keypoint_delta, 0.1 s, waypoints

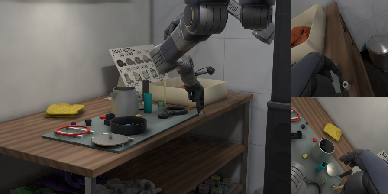R 148 124 1831, 0 100 0, -98 0 18, 96, tips 15 -12 123, 21 106 124, 4 106 125, -13 107 122, -28 104 102. L 239 417 1828, 13 99 -5, -35 0 -94, 20, tips 15 -23 125, 15 -71 126, 6 -44 74, -10 -40 66, -21 -40 59. Base. Camera 456, 0 20 98, 100 1 0

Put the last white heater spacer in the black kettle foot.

R501500500499500500500500502t500500500 L501505500501500504498500495t500498500i500502500m500500501r500501499l500500500 B500500500
